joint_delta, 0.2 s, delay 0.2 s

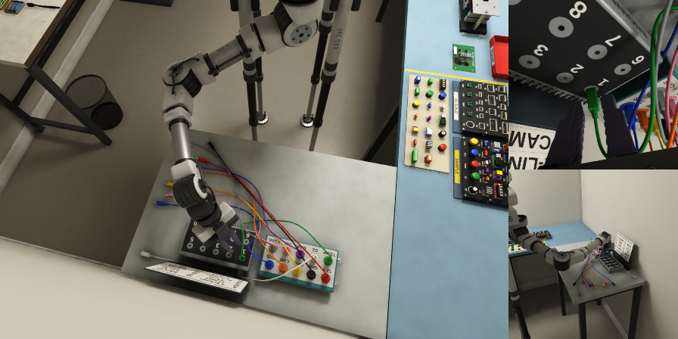R joints 71 76 -84 91 -88 66 149, 826 -150 86, 40 41 -82, -72 69 -1, 19. Torso joints 662. Base. Camera 967 -36 952, -39 -7 -92, -6 100 -5

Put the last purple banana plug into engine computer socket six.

R549603455584470611484500
